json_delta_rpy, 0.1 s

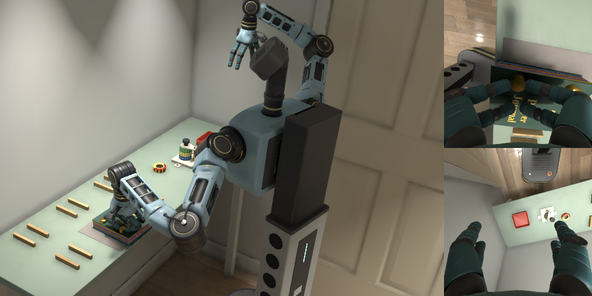R 406 -269 415, 0 0 -100, 0 100 0, 112, tips 19 -66 131, 19 66 131, -19 66 131, -19 -66 131. L 258 425 31, 3 -8 -100, 92 39 0, 16, tips 19 16 109, 19 -16 109, -19 -11 106, -19 10 106. Base. Camera -856 1266 1104, 58 -66 -48, -72 -69 8

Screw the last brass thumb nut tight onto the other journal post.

{"left": {"position": {"x": -4.4, "y": 0.8, "z": 0.0}, "rotation": {"roll": 0.0, "pitch": 0.0, "yaw": -11.6}, "grip": 0.01}}
